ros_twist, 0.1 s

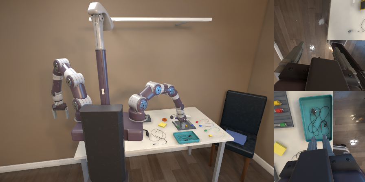R 390 -602 927, 7 -20 -98, -96 -28 -1, 22. L 245 463 1116, 0 0 -100, 0 -100 0, 94. Base. Camera -851 -211 1711, 95 3 -32, 2 -100 -2

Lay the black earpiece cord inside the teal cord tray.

right_twist: {linear: {x: -0.005, y: 0.031, z: 0.179}, angular: {x: 0.00, y: 0.00, z: 0.00}}
right_gripper: {position: 0.022}
left_twist: {linear: {x: 0.000, y: 0.000, z: 0.000}, angular: {x: 0.00, y: 0.00, z: 0.00}}
left_gripper: {position: 0.094}
cmd_vel: {linear: {x: 0.000, y: 0.000}, angular: {z: 0.00}}
